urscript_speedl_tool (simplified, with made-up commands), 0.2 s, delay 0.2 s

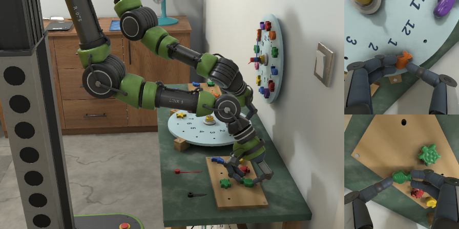R 210 706 985, 4 100 6, -82 0 57, 33, tips 0 -25 129, 12 25 131, -12 24 131. L 230 681 1271, 6 100 4, 85 -7 53, 17, tips 0 17 129, 12 -17 131, -12 -17 131. Base. Camera 728, 0 44 90, 100 1 0

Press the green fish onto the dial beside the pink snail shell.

right: speedl(in_tool([0.000, 0.000, 0.000, 0.00, 0.00, 0.00]), a=5)
right: rq_move(224)
right: set_thumb([0.000, 0.030, -0.009])
right: set_index([0.000, -0.016, -0.009])
right: set_middle([0.000, 0.008, -0.007])
left: speedl(in_tool([0.085, 0.027, -0.048, 0.00, 0.01, -0.09]), a=5)
left: rq_move(198)
left: set_thumb([0.000, 0.008, 0.000])
left: set_index([0.000, -0.009, 0.000])
left: set_middle([0.000, -0.009, 0.000])
set_base([0.000, 0.000, 0.00])
